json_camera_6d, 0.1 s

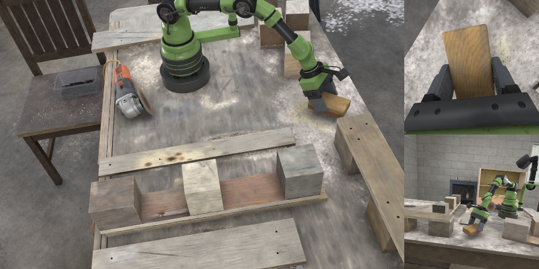R 372 -105 1211, 50 75 44, -56 66 -50, 63. Camera 921, -13 -66 -74
{"arm": {"position": [0.372, -0.105, 1.211], "rotation": [0.665, -0.005, -0.747, -0.556, 0.664, -0.500], "gripper": 0.063}}

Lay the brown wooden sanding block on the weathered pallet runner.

{"arm": {"position": [0.369, -0.120, 1.194], "rotation": [0.665, -0.006, -0.747, -0.556, 0.664, -0.500], "gripper": 0.053}}
